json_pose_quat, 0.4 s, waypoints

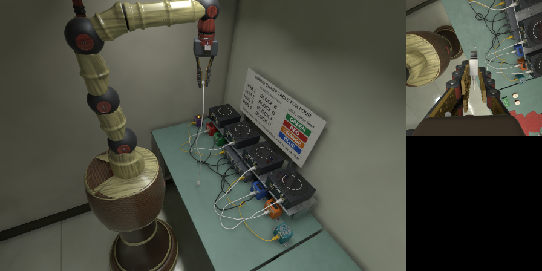R 409 22 737, 1 0 -100, 98 -19 1, 15. Base. Camera 124 -779 1164, 27 71 -65, 95 -30 7
{"arm": {"position": [0.409, 0.022, 0.737], "rotation": [0.003, 0.772, 0.636, 0.004], "gripper": 0.015}, "base": [0.000, 0.000, 0.000]}

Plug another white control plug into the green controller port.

{"arm": {"position": [0.409, 0.023, 0.816], "rotation": [0.014, 0.764, 0.645, 0.016], "gripper": 0.001}}
